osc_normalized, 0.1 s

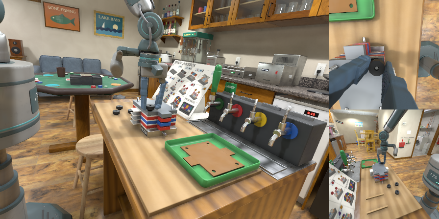R 496 -317 119, 1 0 -100, -92 39 -1, 29. Camera 228 -828 295, 53 79 -30, 84 -53 10

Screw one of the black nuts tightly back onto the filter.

[0.003, 0.000, 0.002, -0.002, 0.002, -0.018, 0.97]
